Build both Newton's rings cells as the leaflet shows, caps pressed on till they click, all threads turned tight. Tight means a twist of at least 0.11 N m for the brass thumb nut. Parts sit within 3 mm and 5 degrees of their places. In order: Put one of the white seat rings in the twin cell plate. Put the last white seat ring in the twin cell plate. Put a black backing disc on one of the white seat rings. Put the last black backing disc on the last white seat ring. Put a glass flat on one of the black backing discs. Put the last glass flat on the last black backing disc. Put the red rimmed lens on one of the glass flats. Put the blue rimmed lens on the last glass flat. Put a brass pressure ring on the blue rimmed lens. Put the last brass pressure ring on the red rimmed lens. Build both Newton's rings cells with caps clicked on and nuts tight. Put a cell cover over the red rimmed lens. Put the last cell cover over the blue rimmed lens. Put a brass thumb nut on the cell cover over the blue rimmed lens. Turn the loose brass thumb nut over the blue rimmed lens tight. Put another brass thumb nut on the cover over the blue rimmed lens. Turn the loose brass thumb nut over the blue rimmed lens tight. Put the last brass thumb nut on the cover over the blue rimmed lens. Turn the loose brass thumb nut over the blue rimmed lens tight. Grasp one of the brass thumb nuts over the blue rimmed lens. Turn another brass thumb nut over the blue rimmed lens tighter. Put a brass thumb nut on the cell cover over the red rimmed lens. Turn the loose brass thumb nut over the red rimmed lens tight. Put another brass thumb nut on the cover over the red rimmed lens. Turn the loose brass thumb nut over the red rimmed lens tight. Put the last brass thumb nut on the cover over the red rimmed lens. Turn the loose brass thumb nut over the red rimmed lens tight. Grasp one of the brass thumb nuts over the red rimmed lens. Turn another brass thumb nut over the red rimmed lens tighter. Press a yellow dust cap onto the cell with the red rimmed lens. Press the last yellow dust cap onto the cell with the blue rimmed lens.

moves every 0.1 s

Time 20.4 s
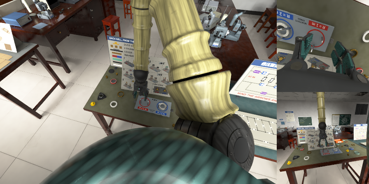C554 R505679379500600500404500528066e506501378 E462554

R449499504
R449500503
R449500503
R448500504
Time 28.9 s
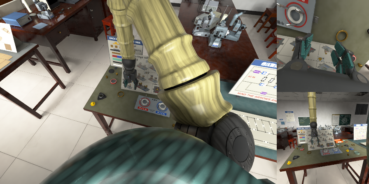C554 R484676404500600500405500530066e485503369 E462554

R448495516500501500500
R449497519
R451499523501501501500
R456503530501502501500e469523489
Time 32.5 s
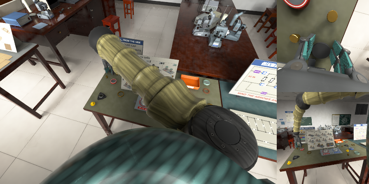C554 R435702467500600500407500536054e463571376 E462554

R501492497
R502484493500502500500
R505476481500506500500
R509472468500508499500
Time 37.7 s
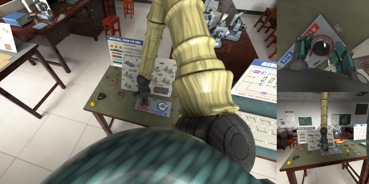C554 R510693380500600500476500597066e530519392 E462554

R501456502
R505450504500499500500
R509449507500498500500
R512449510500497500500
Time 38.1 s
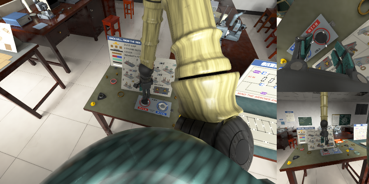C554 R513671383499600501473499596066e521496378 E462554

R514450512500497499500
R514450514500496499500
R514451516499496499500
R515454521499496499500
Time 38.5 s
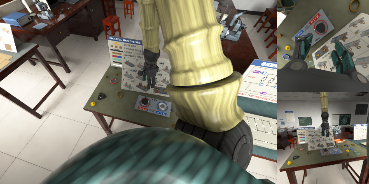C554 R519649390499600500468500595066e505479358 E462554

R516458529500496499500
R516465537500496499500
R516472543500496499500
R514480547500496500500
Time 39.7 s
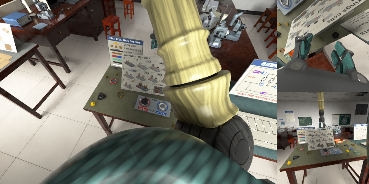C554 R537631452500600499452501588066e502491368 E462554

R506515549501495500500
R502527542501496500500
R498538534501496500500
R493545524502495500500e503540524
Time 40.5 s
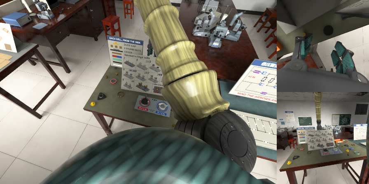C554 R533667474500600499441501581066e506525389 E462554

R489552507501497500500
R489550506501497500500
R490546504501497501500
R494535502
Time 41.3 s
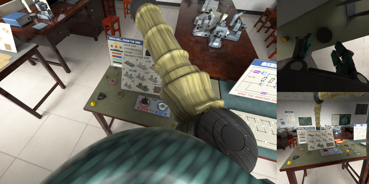C554 R528692478500600500438500578066e507549396 E462554

hold
R499501499
R500505500
R500510500
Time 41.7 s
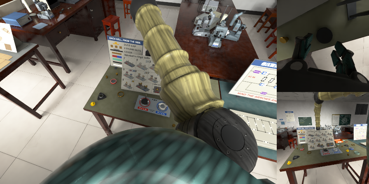C554 R528694478500600500438500578066e507549396 E462554

R500517500
R501522500
R501519499
R500513499
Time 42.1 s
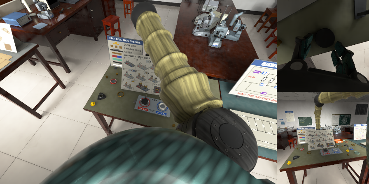C554 R529702478500600500438500578066e508556397 E462554

R500505499
R500501499
hold
R500499500500499500480
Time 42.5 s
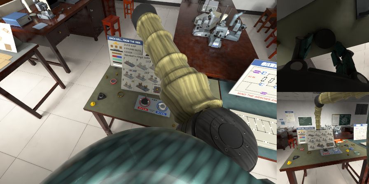C554 R529703478500600500438500578066e509558398 E462554

hold
hold
R499499499
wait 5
R499499499
hold
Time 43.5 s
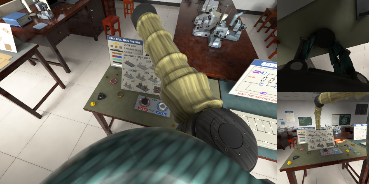C554 R528703478500600500437500578054e509558397 E462554

hold
hold
R500491499
R501481499
R506467496500498500500e499470495
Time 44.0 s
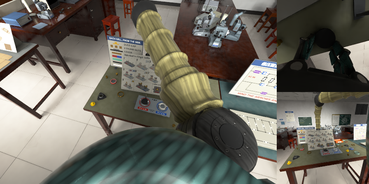C554 R529699477500600500437500578054e508554397 E462554

R512457493500497500500e502461494
R516451491500496500500
R518450491500495499500
R519450491499495499500
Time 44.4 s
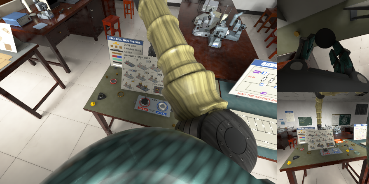C554 R534682475500600501433499574054e511535394 E462554

R518450490499495500500
R518450490499495500500
R518450489499495500500
R515450486499495500500e505461483
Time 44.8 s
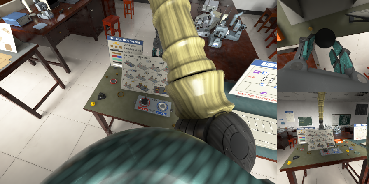C554 R543658470499600501427499568054e517515388 E462554

R513450482499494499500
R508453476499494499500
R504456470499494500500
R498462462499494500500
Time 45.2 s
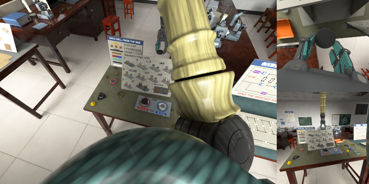C554 R547638460500600501421499561054e519496378 E462554

R492470456499494500500
R488480452499494499500
R487489449499494499500
R490502448499494500500
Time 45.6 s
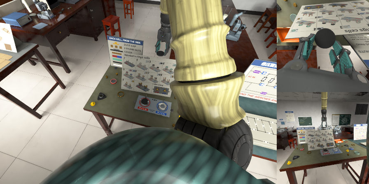C554 R544629443500600501416499555054e517480364 E462554

R495512449499494500500
R500521452499494500500
R502527455499494500500
R504531457499495500500
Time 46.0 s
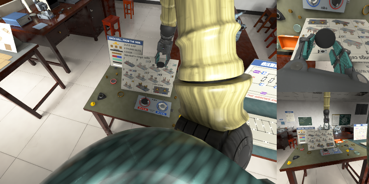C554 R542637419500600500411500546054e522476361 E462554

R506532459500495500500
R506534460500495501500
R506534460500495501500
R506534460499495500500
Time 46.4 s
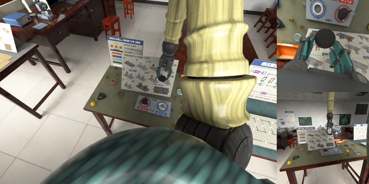C554 R545652401499600501408499539054e535480366 E462554

R506534460499495500500
R506534461500495500500
R506535462500495500500
R506537467500495500500
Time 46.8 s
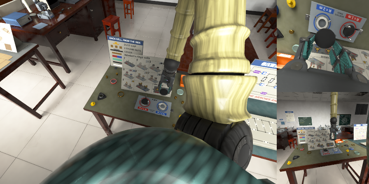C554 R548668384500600500405500531054e548490376 E462554

R504537474500497500500
R502530485500498500500
R500520493
R499510497
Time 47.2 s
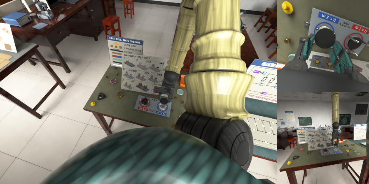C554 R549681376500600500404500528054e555504384 E462554

hold
R500499499
hold
R500500500
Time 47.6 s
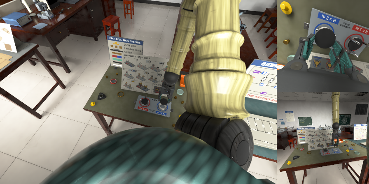C554 R549682376500600500404500528054e556505385 E462554

R501504501
R501509502
R500513501
R500515500
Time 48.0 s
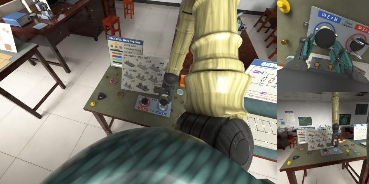C554 R549686377500600500404500528054e557509387 E462554

R500521500
R500526500
R499524499
R500516500
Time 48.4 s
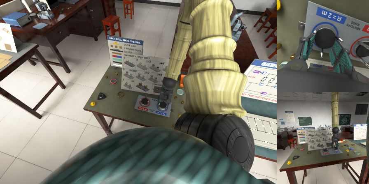C554 R549695377500600500404500528054e558520392 E462554

R500507500
hold
hold
hold
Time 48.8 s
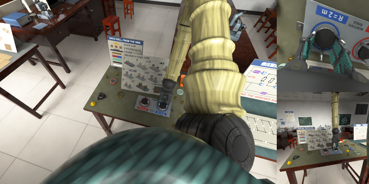C554 R549698377500600500404500528054e559522392 E462554

hold
hold
R500500499500500500512
hold
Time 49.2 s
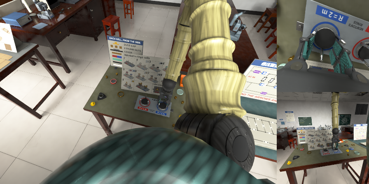C554 R549698377500600500404500528055e559522392 E462554

hold
hold
R499495500
R499487499
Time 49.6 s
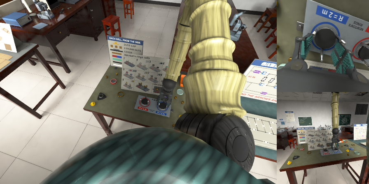C554 R549698377500600500404500528067e559521392 E462554

R499476499500496500500
R499465500501490500500
R500464500500482500500
R500472499500474500500
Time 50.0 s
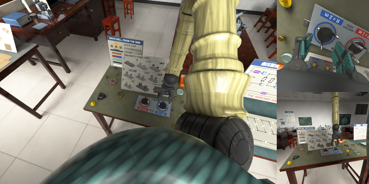C554 R549685377499600500401499513066e556507386 E462554

R499478499500469500500
R500480501500467500500
R500480500499468499500
R499480499500470499500
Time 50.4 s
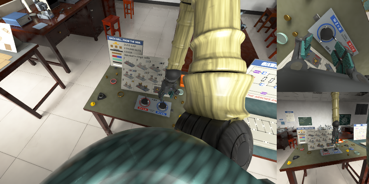C554 R549675377500600500406500465067e550497380 E462554

R499483499500474500500
R500489500500482500500
R501494501500490500500
R500498500
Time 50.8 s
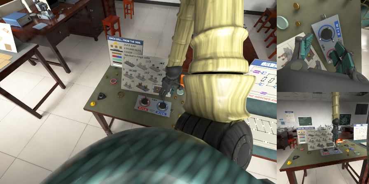C554 R549670377500600500421500439066e548492377 E462554

hold
hold
R500499499500500500500
B497500496
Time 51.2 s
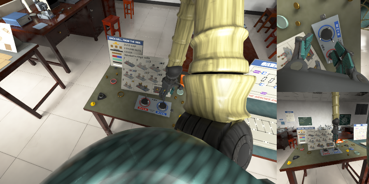C554 R550670377500600500421500439067e548492377 E462554

B490500482
B481501465
R503499497 B472501450
B467502443
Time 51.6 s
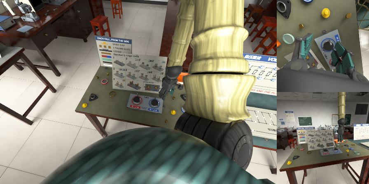C554 R550670376500600500421500439067e548492376 E462554

R501499498 B466502440
B469502446
B475501456
B484501473
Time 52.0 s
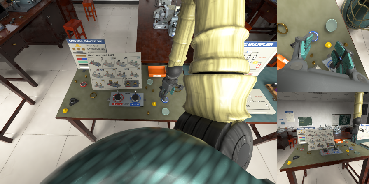C554 R549670377499600500421499439067e548492377 E462554

R497500501
R496500502
hold
hold
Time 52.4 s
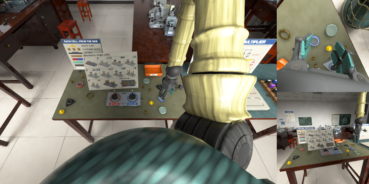C554 R550670377500600500421500439066e549492376 E462554

hold
hold
hold
hold
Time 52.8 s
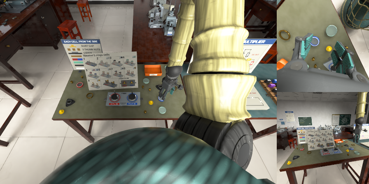C554 R550670377500600500421500439066e548492377 E462554

hold
hold
R499505497500504500500
R497513495500508500500
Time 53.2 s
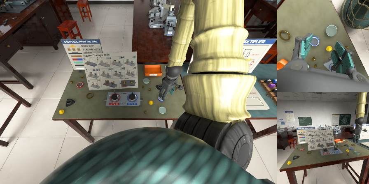C554 R549671377500600500419500441066e548493378 E462554

R496523492500514500500
R496531489500520500500
R495535488500523500500
R495533488500522500500
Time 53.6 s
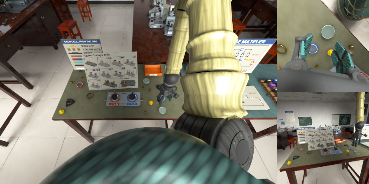C554 R547684372500600500406500465066e548507386 E462554

R496525490501517500500
R497515493501511500500
R498507496500505500500
hold
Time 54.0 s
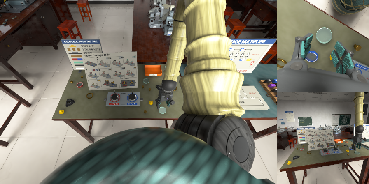C554 R546692369500600500401500483067e550516391 E462554

hold
R500504500
R500511500
R500518501
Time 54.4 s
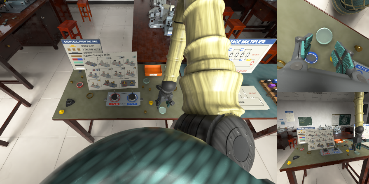C554 R546694369500600500401500483066e550518392 E462554

R500522502
R500520501
R500513500
R500506499
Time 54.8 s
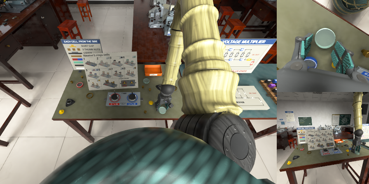C554 R546703370500600500401500483067e550527395 E462554

hold
hold
R500499499500500500480
hold
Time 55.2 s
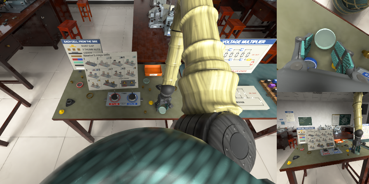C554 R546703370500600500401500483067e550528395 E462554

hold
hold
hold
hold
R499492500
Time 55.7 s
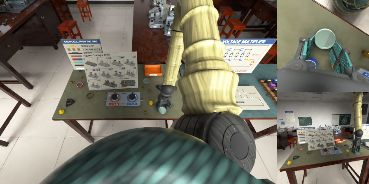C554 R546703370500600500401500483055e551528395 E462554

R498482501
R491472504500501500500
R481467508
R467473514500502500500
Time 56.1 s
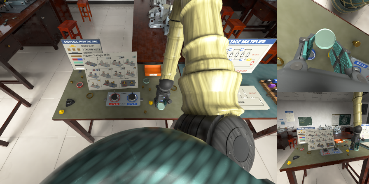C554 R540691373500600500401500484055e546516391 E462554

R457482520500504500500
R453487523500504499500
R454488523500504500500
R454487522500504500500
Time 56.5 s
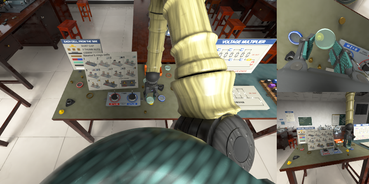C554 R520685382500600500400500491055e525507385 E462554

R454486522500504501500
R453487522500504501500
R453488522500504500500
R455492522500504500500
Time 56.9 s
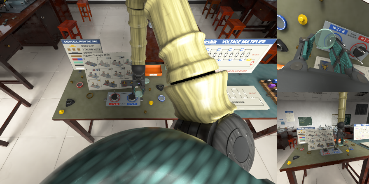C554 R499679392500600500400500497055e504503377 E462554

R459497519501504500500
R473506513
R487511507
R496509503500500501500
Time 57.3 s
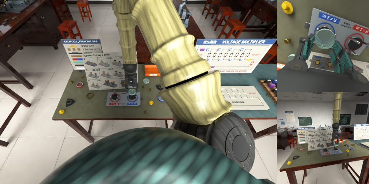C554 R489682398500600500400500500055e492506375 E462554

hold
hold
hold
R499503499
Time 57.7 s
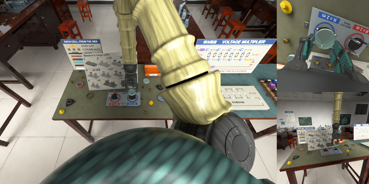C554 R489682398500600500400500500055e493507376 E462554

R499508499
R500512500
R500514500
R500518500
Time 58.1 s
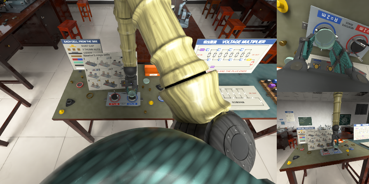C554 R489687397500600500400500500055e493511378 E462554

R500521500
R500518499
R500512499
hold
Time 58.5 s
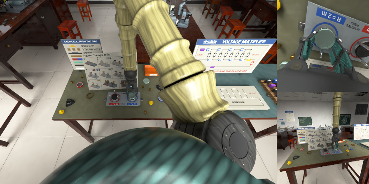C554 R489696397500600500400500500055e492518381 E462554

R500500499
hold
R500500500
hold
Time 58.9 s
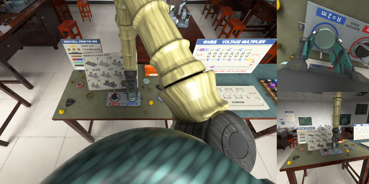C554 R489696397500600500400500500055e493519382 E462554

hold
hold
hold
R500500500
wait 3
R500500499500500500511
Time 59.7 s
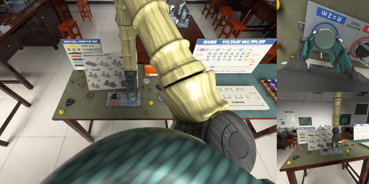C554 R489696398500600500400500500055e493519382 E462554

hold
hold
hold
R500495500
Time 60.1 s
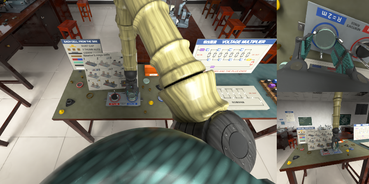C554 R489696397500600500400500500066e493519382 E462554

R500487500
R500474500
R501460501
R511461507
